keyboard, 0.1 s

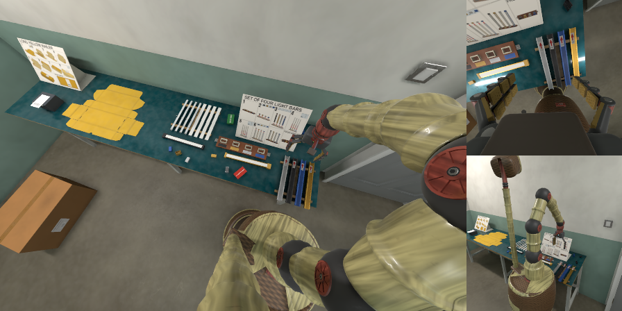R 331 685 311, 0 100 0, 88 0 -48, 123. Base. Head 31 66. Camera 1723, 0 92 40, 100 0 0

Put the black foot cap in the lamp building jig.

> d17 f14 w12 q3 x40
